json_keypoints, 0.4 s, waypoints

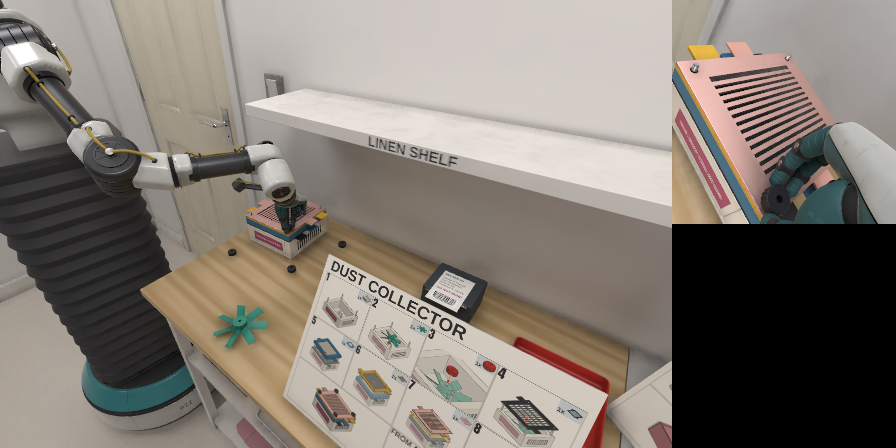R 404 -525 114, -1 -1 -100, 74 67 -1, 22, tips 16 30 124, 24 68 125, 6 67 125, -10 42 57, -22 42 51. Base. Camera -13 -1215 647, 55 63 -55, 75 -66 -1
{"arm": {"points": [405.7, -523.8, 233.8, 388.8, -538.8, 114.1, 420.0, -510.4, 113.6], "thumb": [16.2, 30.1, 124.2], "index": [23.7, 67.6, 125.1], "middle": [5.9, 67.0, 125.3], "ring": [-10.4, 41.8, 56.6], "little": [-22.0, 42.0, 50.5]}, "base": [0.0, 0.0, 0.000]}

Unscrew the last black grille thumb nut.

{"arm": {"points": [403.6, -521.9, 234.9, 377.0, -526.7, 115.2, 428.0, -518.0, 114.7], "thumb": [14.8, 24.0, 124.3], "index": [23.5, 70.4, 125.1], "middle": [5.9, 70.0, 125.3], "ring": [-10.3, 40.5, 64.8], "little": [-21.7, 40.1, 55.7]}}
